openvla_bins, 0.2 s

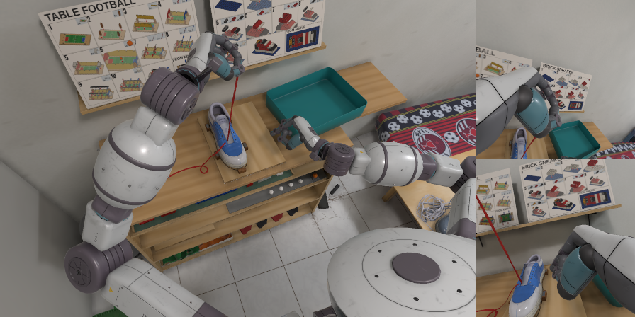R 135 -91 1092, -78 10 62, 0 -99 16, 0, tips 29 54 100, 26 59 153, 9 55 93. L 3 -240 730, 71 -6 70, 36 88 -30, 0, tips 25 -50 133, 29 -65 135, 8 -56 79. Base. Camera 1826, 0 -54 -84

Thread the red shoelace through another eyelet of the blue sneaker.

128 128 128 128 128 128 0 128 128 128 128 128 128 128 128 128 131 119 105 128 128 128 0 128 128 128 128 128 128 128 128 128 128 128 128
